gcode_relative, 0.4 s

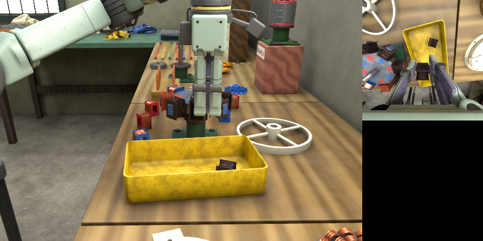R 689 -9 146, 0 1 -100, 0 -100 -1, 29. Base. Camera 708 -534 328, -12 92 -38, 99 12 -1

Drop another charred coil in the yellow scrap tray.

G91 G1 X-1.3 Y-7.3 Z-78.4 A0.3 B0.0 C-12.3 S20.2
